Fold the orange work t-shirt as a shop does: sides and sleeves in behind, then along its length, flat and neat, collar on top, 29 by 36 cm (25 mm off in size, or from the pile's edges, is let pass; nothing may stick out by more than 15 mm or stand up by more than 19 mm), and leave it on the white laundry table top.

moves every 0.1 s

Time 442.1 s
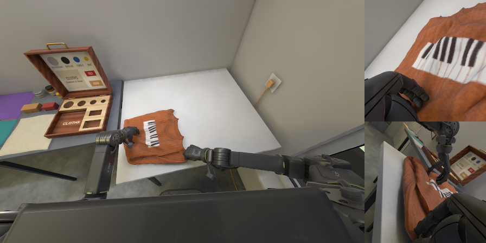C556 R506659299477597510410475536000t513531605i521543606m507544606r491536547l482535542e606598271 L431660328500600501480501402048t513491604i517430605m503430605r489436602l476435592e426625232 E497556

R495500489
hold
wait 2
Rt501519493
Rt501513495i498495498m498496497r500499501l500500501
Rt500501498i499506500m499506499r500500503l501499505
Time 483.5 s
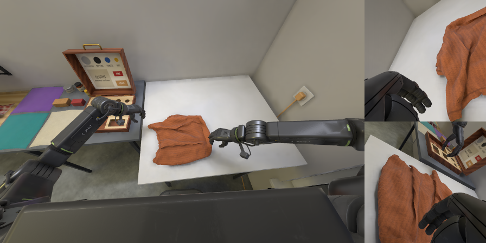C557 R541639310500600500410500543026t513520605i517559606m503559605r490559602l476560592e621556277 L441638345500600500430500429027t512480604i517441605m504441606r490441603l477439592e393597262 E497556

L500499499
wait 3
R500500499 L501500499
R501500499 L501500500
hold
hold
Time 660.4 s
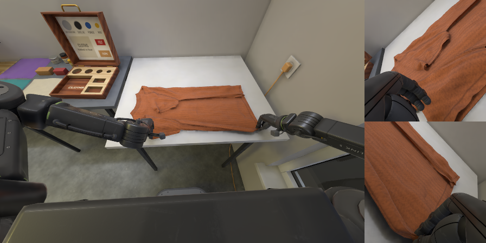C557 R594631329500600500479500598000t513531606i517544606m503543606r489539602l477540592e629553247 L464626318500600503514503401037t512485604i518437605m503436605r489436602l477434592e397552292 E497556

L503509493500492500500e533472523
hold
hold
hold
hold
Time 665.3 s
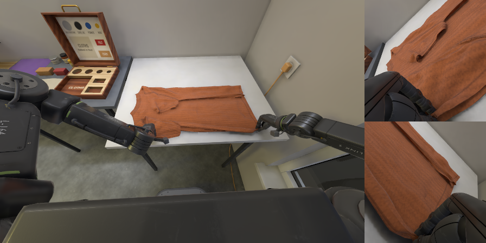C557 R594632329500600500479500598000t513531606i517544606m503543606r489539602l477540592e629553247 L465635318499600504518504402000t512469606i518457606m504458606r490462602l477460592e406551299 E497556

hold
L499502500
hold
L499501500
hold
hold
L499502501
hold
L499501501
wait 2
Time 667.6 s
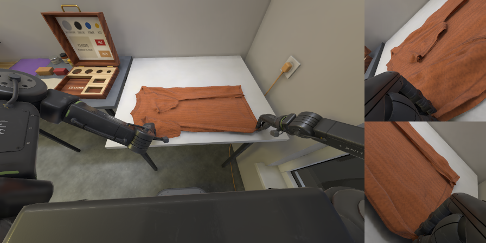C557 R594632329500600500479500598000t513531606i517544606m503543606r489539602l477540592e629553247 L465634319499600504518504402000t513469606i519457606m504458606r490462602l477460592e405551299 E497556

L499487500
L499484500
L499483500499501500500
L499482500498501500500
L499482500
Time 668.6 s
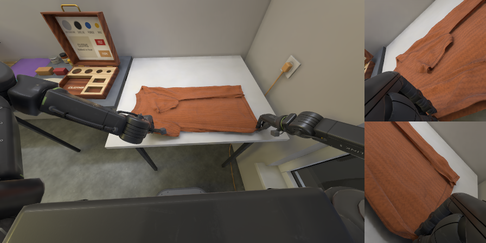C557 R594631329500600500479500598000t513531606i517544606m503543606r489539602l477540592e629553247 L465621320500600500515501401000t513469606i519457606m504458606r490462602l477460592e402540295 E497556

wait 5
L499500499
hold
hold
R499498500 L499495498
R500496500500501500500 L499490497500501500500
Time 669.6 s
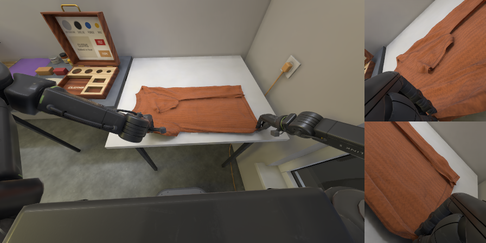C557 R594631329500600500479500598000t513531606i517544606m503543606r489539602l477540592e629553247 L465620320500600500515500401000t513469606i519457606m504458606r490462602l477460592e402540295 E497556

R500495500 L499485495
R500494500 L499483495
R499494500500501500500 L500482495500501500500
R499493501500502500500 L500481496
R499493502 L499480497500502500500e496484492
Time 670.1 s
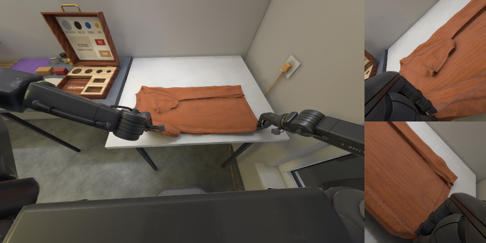C557 R594630330500600500481500598000t513531606i517544606m503543606r489539602l477540592e629553247 L465614318500600500514500401000t513469606i519457606m504458606r490462602l477460592e400536293 E497556

R500493502500502500500 L499479497e497482492
R500492503 L499478497500502500500e499477491
R500492503501502500500 L500477497e501474491
R500492504 L500477498500502500500e501475490
R500492504500502500500 L500477499e498480489
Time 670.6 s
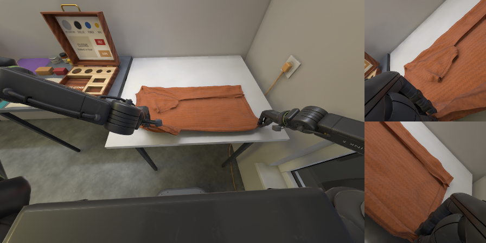C557 R594626332499600500484500599000t513531606i517544606m503543606r489539602l477540592e629553247 L465604317500600500511500401000t513469606i519457606m504458606r490462602l477460592e400526289 E497556

R499491505499502500500 L499477501500502500500e496484488
R499490506498502499500 L499476504e495485488
R499490509498502499500 L498475510500502500500e496487488
R499489511498502499500 L498474515500502499500e495487487
R499490512497502500500 L498474520500502499500e496490489
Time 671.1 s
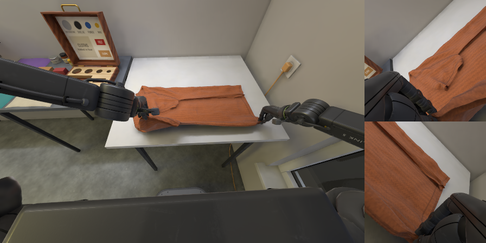C557 R594623335500600498486502599000t513531606i517544606m503543606r489539602l477540592e629553249 L464594320500600500509500400000t513469606i519457606m504458606r490462602l477460592e398519283 E497556

R499490512497502500500 L498476524500502500500
R499491513497502500500 L498480526500502500500
R499493513498502499500 L498485528501502500500
R499494512497502499500 L498491528500502500500e500506505
R499495512496502499500 L498496529500502500500e502509508
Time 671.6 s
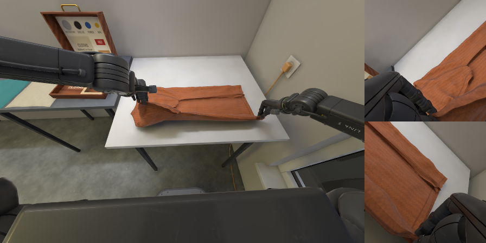C557 R594619341500600493489507599000t513531606i517544606m503543606r489539602l477540592e628554255 L464586332500600500506500400000t513469605i519457606m504458606r490462602l477460592e397518282 E497556

R499496512496502499500 L498499530499502500500e504507509
R500497512496502499500 L498501531499502500500e507505510
R500497511496502500500 L498502532499502500500e508504510
R500498511496503500500 L498502533500502500500e509505511
R499498510495503500500 L498502532500502499500e509506511
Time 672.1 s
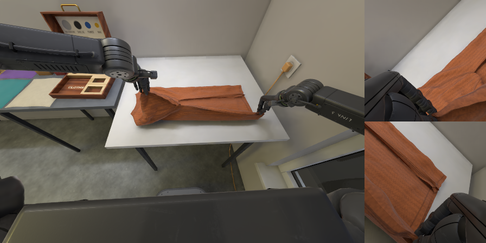C557 R594618346500599487493513599000t513531606i517544606m503543606r489539602l477540592e627555262 L463586346500600497503497400000t513469605i519457606m504458606r490462602l477460592e400520286 E497556

R499498510495502499500 L498502531500503499500
R498499510496501499500 L498505530499502500500
R499500510496500499500 L499507529499502500500
R499501510496500500500 L499511528498502500500
R499501509496500500500 L499513527
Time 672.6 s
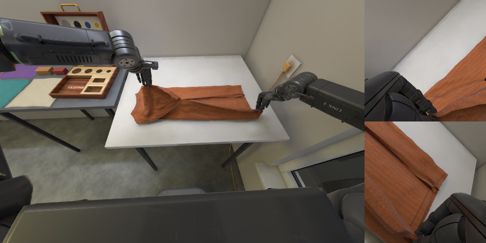C557 R594618350501598480494520598000t512531606i517544606m503543606r489539602l477540592e624556268 L463589359500600495499495400000t513469605i519457606m504458606r490462602l477460592e405524292 E497556

R499501509496500500500 L499516525499502500500
R498502508496500499500 L499517523499502500500e514512514
R499502508496500499500 L499517521499502500500e513512513
R499503507496500499500 L499517519499502500500e512511511
R499502506497500500500 L498516516499501500500
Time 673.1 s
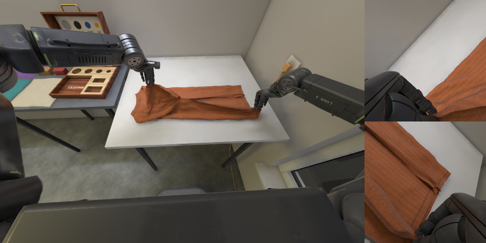C557 R594620354501596473495527596000t512531606i517544606m503543606r489539602l477540592e622557274 L463596369500600492496492400000t513469605i519457606m504458606r490462602l477460592e410529297 E497556

R499502506497500500500 L499516514499501500500
R499502505 L498515513499500500500
R499503505498500500500 L499515511499500500500
R499503504498500500500 L499514510
R499503504498500500500 L499514508499500500500
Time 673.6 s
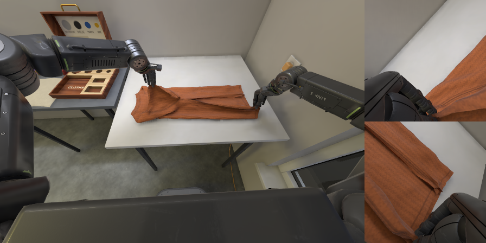C557 R593621356501595470495530595000t512531606i517544606m503543606r489539602l477540592e620558278 L462603375499600490496490401000t513469605i519457606m504458606r490462602l477460592e414534301 E497556

R499503504498500499500 L499513507
R499503503 L498512507499500500500
R499502503498500500500 L499511506
R499502502 L499511504
R499502502499500500500 L499510503
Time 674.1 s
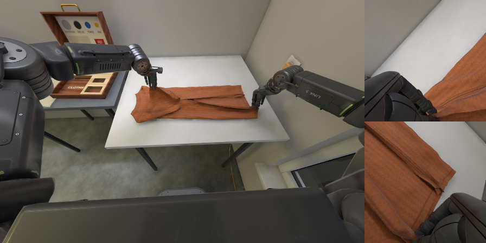C557 R593623358501594467495533594000t512531606i517544606m503543606r489538602l477540592e618559280 L462609378499599489496489401000t513469605i519457606m504458606r490462602l477460592e416538303 E497556

R499502501499500499500 L499509502500500500500
L499506501
hold
R499499500500500500500
hold
hold
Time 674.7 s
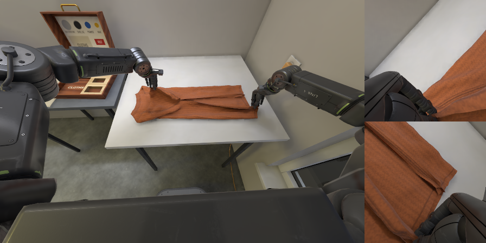C557 R593624359502594466495534594000t512531606i517544606m503543606r489538602l477540592e617559282 L462611379499599489496489401000t513469605i519457606m504458606r490462602l477460592e417540304 E497556

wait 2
R500498498 L499496496
R500497497501500500500 L499493494
R499496496502500500500 L499489491501499499500
R499495495503500500500 L499488489
R499495494 L500487487501499500500e495488495
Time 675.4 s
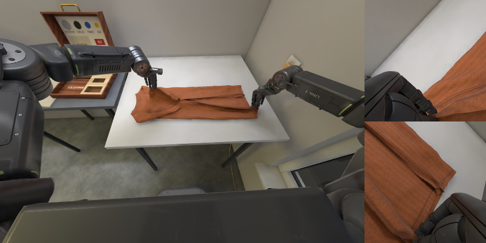C557 R593623358502595468495532594000t512531606i517544606m503543606r489538602l477540592e618559280 L462609377500599489496489401000t513469605i519457606m504458606r490462602l477460592e415538302 E497556

R500495494502500500500 L500487487502499500500e495487495
R500495494503500500500 L500487486502498500500
R500495493503500500500 L499487484
R499496492503500500500 L499487482502498500500
R499496492503500500500 L499487480
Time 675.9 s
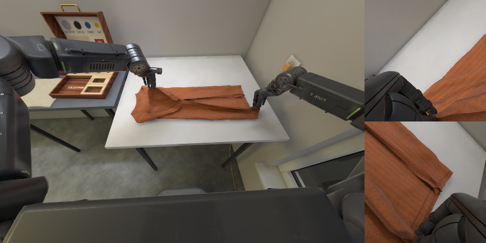C557 R593621356502596471495529596000t512531606i517544606m503543606r489538602l477540592e620558277 L462603371500600492499492400000t513469605i519457606m504458606r490462602l477460592e412533299 E497556

R499496492503500500500 L500488479502498500500
R499496491504500500500 L500488478
R499497490505500500500 L500489476502498500500
R500498489505500501500 L500489474502498500500e490488489
R500498488506499501500 L500490471502498500500
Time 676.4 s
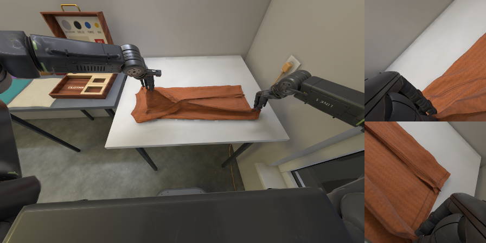C557 R594620353501597477495523597000t512531606i517544606m503543606r489538602l477540592e623557271 L463598362500600495501495400000t513469605i519457606m504458606r490462602l477460592e407528295 E497556

R500498486506499501500 L500490469502498500500
R500498485507499500500 L500491467502498500500
R499498484507499500500 L500493465502498500500
R499499484507499500500 L500495465502498500500
R499499483507499500500 L500498464e491495490
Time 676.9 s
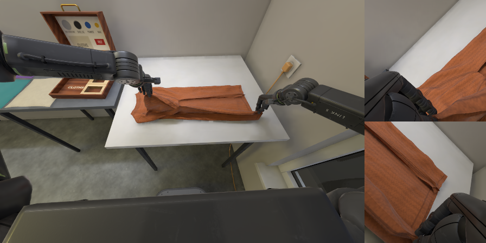C557 R594620347501599487493513599000t513531606i517544606m503543606r489538602l477540592e626556263 L463595349500600499505499400000t513469605i519457606m504458606r490462602l477460592e402525290 E497556

R499502481506498501500 L501504462e492497492
R500505479506498501500 L501511460e493500494
R500507480506498501500 L501515461e493505497
R500507482506498500500 L501517466e496507500
R500505488 L500512478e498505501
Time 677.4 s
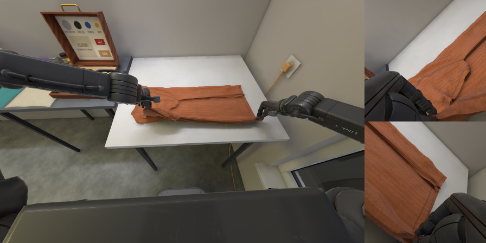C557 R594622340500600497490503599000t513531606i517544606m503543606r489538602l477540592e628554254 L464599333500600500505500400000t513469605i519457606m504458606r490462602l477460592e398525287 E497556

R500502495501500500500 L500507492
R499499504498501500500 L499500508
R499497510496501500500 L498498520
R498495515495501500500 L498496528
R499495517495502500500 L498496532
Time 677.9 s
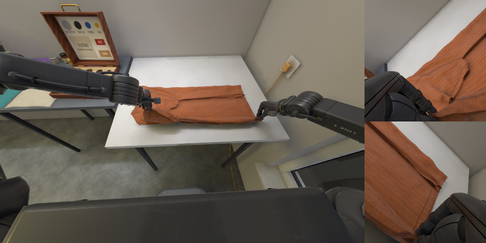C557 R594622341500600494491506599000t513531606i517544606m503543606r489538602l477540592e628555256 L464600336500600499505499400000t513469605i519457606m504458606r490462602l477460592e399526289 E497556

R498496517495502499500 L498497533e510500508
R499497515495501499500 L498499532499500499500e510500508
R499499514494501499500 L498503531498501499500
R500500513493501499500 L498507530497502500500
R499501513493501499500 L498510529497502500500
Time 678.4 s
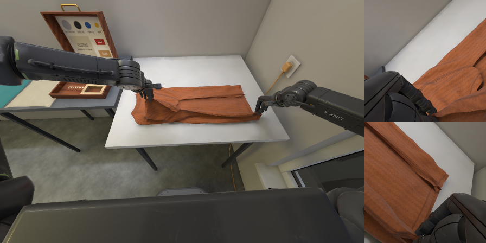C557 R594622348501599485493515599000t513531606i517544606m503543606r489538602l477540592e626557265 L463601350500600496504496400000t513469605i519457606m504458606r490462602l477460592e403527292 E497556

R499501513494501499500 L498513528497502500500
R499502512494501499500 L498513526497502499500
R499502510494501499500 L499514523498502500500
R499502508494501500500 L499513520498502500500e513509511
R499502507495500500500 L499513518498502500500
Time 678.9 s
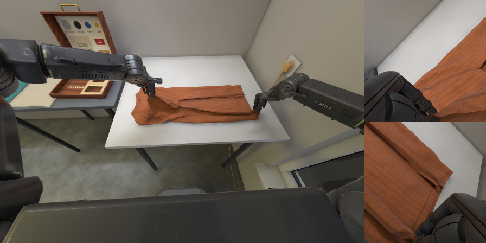C557 R594623353501597476495524597000t513531606i517544606m503543606r489538602l477540592e622558272 L463607361500600491501491400000t513469605i519457606m504458606r490462602l477460592e408532297 E497556

R499502506495500500500e493499515 L499513515499502500500
R498502506495500499500 L499512513499502500500
R499502505495500499500 L499512511499502500500
R499503505495500499500 L499512510499502500500
R499503504496500500500 L499512509499502500500
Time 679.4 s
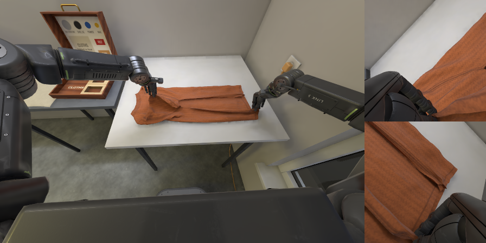C557 R594624355502595468495532595000t513531606i517544606m503543606r489538602l477540592e620559278 L463613367500599489498489401000t513469605i519457606m504458606r490462602l477460592e412536300 E497556

R499503503496500500500 L499511508
R499503502497500500500 L499510506499501499500
R499503502497500500500 L499509504
L499506502500501500500
hold
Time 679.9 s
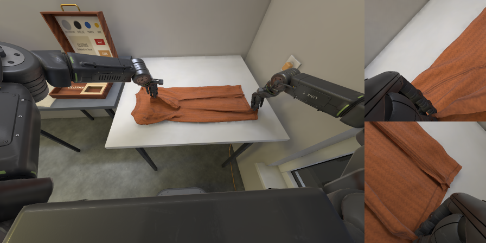C557 R593626357502593464495536593000t513531606i517544606m503543606r489538602l477540592e617560281 L463617370500599487496487401000t513469605i519457606m504458606r490462602l477460592e414539302 E497556

hold
L499499499
hold
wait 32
R499500500499500500500 L499501501499500500500
R499500500498500500500 L499503503498500500500
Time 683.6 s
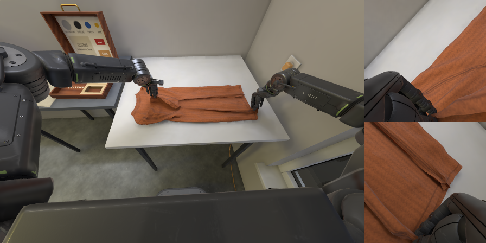C557 R593626357502593463495537593000t513531606i517544606m503543606r489538602l477540592e617560282 L462617371499599487496487401000t513469605i519457606m504458606r490462602l477460592e414540302 E497556

R499502501498500499500 L499505506496500500500
R499502502497500499500 L498506507495500500500
R499503502497500499500 L498507507494500500500
R499503502497500500500 L498509507494501500500
R499504502497500500500 L498510507493500500500
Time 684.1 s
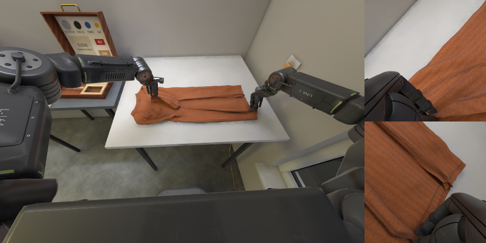C557 R593627358502591459495541591000t512531606i517544606m503543606r489538602l477540592e615560284 L462620374499598480496480402000t513469605i519457606m504458606r490462602l477460592e417543304 E497556

R499504502497500500500 L498511507493500500500
R499504502497500499500 L499511506492500501500
R499504502497500499500 L499511506492500501500
R499503501497500499500 L499510505492500500500
R499503501497500500500 L499510503493500500500
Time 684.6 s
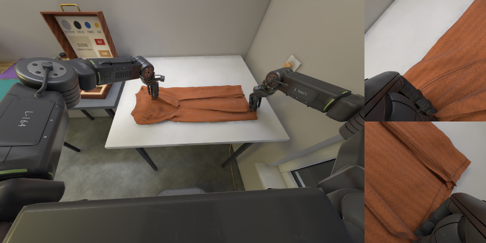C557 R593630359503589455495545589000t512531606i517544606m503543606r489538602l477540592e613561287 L462625376499595468496468405000t513469605i519457606m504458606r490462602l477460592e424550307 E497556

R499503501497500500500 L499509502494500500500
L499508501495500500500
hold
R499500499
hold
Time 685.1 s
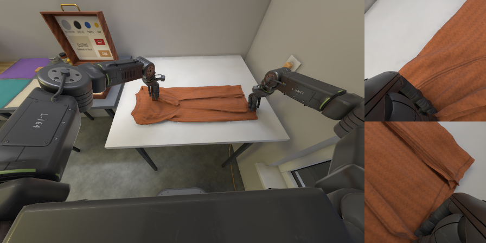C557 R593631359503588452495548588000t512531606i517544606m503543606r489538602l477540592e611562289 L461628377499592461496461408000t513469605i519457606m504458606r490462602l477460592e428554308 E497556

hold
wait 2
L499499501
L499499503
L499499505501500500500
L499499507
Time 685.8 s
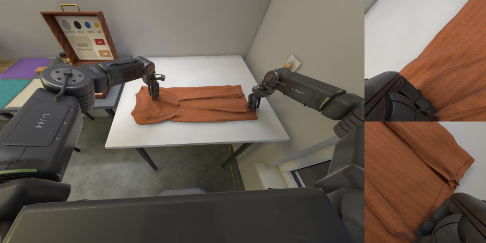C557 R593631359503588452495548588000t512531606i517544606m503543606r489538602l477540592e611562289 L461628378499592462496462408000t513469605i519457606m504458606r490462602l477460592e429555309 E497556

L499499507502500500500
L499499508502500500500
L499499507502500500500
L499499505502500500500
L500499503
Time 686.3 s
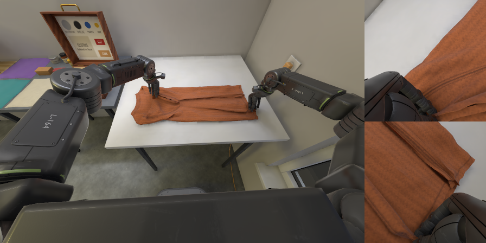C557 R593631359503588452495548588000t512531606i517544606m503543606r489538602l477540592e611562289 L461628382499593464496464407000t513469605i519457606m504458606r490462602l477460592e433557309 E497556

hold
L499499499
hold
hold
hold
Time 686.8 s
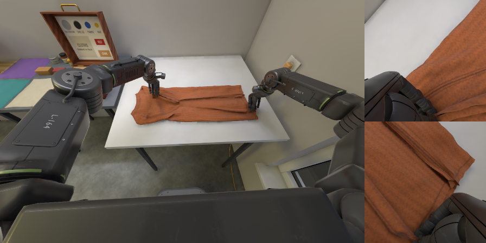C557 R593631359503588452495548588000t512531606i517544606m503543606r489538602l477540592e611562289 L461628383499593465496464407000t513469605i519457606m504458606r490462602l477460592e433557309 E497556

hold
hold
L499499498
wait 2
Rt502523491i499488495 Lt502479492
Rt501513495i500496499m500501499r499507502l498507501 Lt501489495i499503498m499499499r499493502l498494501
Rt500494498i501512501m500515500r499518502l497519502 Lt500507499i500485502m499488500r498479502l497481502
Rt500481499i500519500m500523500r499524501l499525500 Lt500519499i500479500m500478500r498472500l499475501
Rt500477499i500522499m500520499r500520499l502523499 Lt500523500i499477499m500476500r500478499l501477499
Rt500483500i499517498m500514499r502511498 Lt500517500r501489499
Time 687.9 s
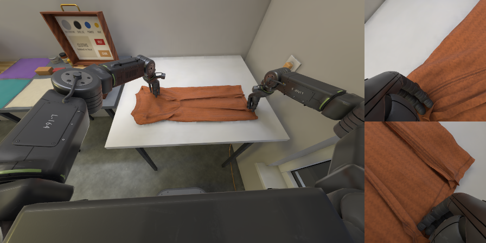C557 R593631359503588452495548588031t513518605i518559607m503562606r488560603l475563593e611562289 L461628383499593465496465407031t513483605i519439606m503439606r488436603l475437593e433557309 E497556

Ri500509498m500506499r501508499l502507499 Lt500507499i499493499m500493499r501495499l502493498
Rt500498500l501502499 Lt500502500m500498500l501497499
hold
hold
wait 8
R499498499 L499498498
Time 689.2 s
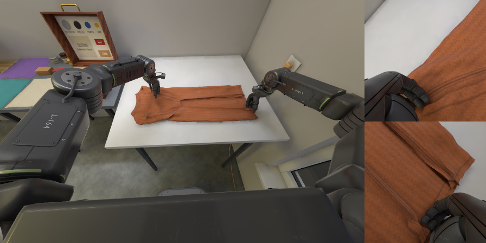C557 R593631359503588452495548588046t513510605i518568605m503568605r489568602l477570592e611562289 L461628383499593465496464407046t513490605i518432605m503431606r489431602l477430591e433557309 E497556

R499496499501500500500 L499495498501500500500
R499493498502500500500 L499491498502500500500e497491499
R499490498503500500500 L499488497504500500500
R499488497505500500500 L499486496505500500500
R500487498506500500500 L499485496505500500500
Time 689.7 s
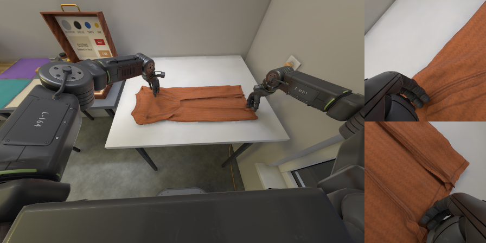C557 R593628359503590456495544590046t513510605i518568605m503568605r489568602l477570592e613561287 L461624382498595469496469405046t513490605i518432605m503431606r489431602l477430591e430553309 E497556

R500486497506500501500 L499484496506500500500
R499486497506500501500 L499485495507500500500
R499487497507500501500 L500486494509500499500
R499487497510500500500 L501488492510500499500
R498487496513500500500 L504489490511501499500
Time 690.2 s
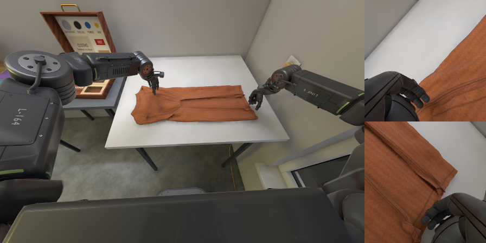C557 R593623359502594467495533594046t513510605i518568605m503568605r489568602l477570592e617559282 L461619381499598481496481402046t513490605i518432605m503431606r489431602l477430591e423546306 E497556

R496488495515500500500 L506490488512501499500
R493490494517500501500 L508491486513500499500e486490494
R491491494518500501500 L510493485512500499500e487494494
R489492493517500501500 L511494484512500499500
R488493493516500501500 L511496484511500499500
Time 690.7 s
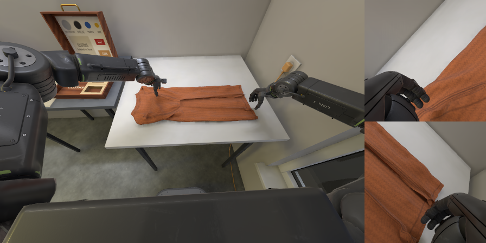C557 R590619357501600491494509599046t513510605i518568605m503568605r489568602l477570592e623558272 L466615376499600499495499400046t513490605i518432605m503431606r489431602l477430591e416541304 E497556

R487494493515500501500 L511496485510500499500
R488495494513500501500 L510497487508500499500
R490496495510500501500 L509498489507500499500
R493497497506500501500 L505499492
hold
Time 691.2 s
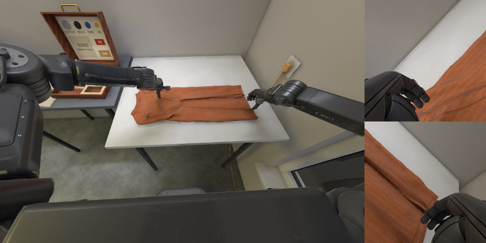C557 R586617356500600507495493600046t513510605i518568605m503568605r489568602l477570592e625557266 L470615372500600510496510401046t513490605i518432605m503432606r489431602l477430591e414540302 E497556

R498499499501500500500 L500500498
hold
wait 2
R493496496500499500500r500501500l500501500 L496497497
R486492494500497500500 L492495495500499500500
R479489492499496500500 L488493494499497500500e493492495
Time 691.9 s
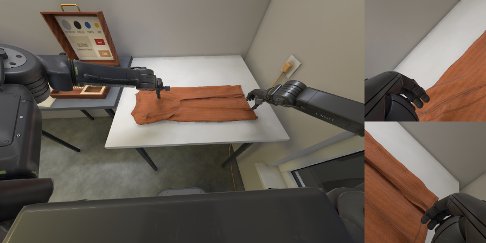C557 R584616355499600507493493600046t513510605i518568605m503568605r489569602l477571592e625557266 L469614371500600510496510401046t513490605i518432605m503432606r489431602l477430591e413540302 E497556

R475487491499495500500 L486492493499496500500
R472487490499495500500 L484492492499496499500
R470486489499495499500 L484491492499496499500
R468485488499494499500 L482491491499496500500
R466485487498494500500 L482490491498496500500
